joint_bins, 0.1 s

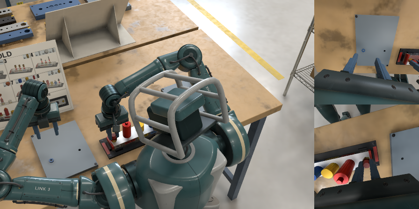R joints 126 -2 -104 97 -55 74 89, 324 91 68, 0 0 -100, 0 100 0, 18. L joints 122 66 -93 110 111 -109 35, 378 314 146, 1 0 -100, -19 -98 0, 50. Torso joints 256. Base. Camera -505 400 1138, 60 -36 -72, -48 -87 3

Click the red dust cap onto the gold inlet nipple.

128 128 128 129 127 127 129 76 128 128 128 128 128 128 128 117 128 128 128 128
